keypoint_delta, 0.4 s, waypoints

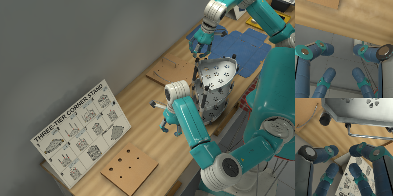R 218 887 984, -21 98 -5, -51 -15 -85, 25, tips 0 -20 123, 20 0 123, 0 19 123, -20 0 123. L 99 963 639, 0 100 0, -38 0 93, 39, tips 0 26 123, 27 0 123, 0 -26 123, -26 0 123. Camera 1268, 0 77 63, 100 0 0

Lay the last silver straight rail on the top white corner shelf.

R454575641500502500523503481i500500500m500501500r500500500 L500500501498500503501500495t500500500i500500500m500500500r499500500
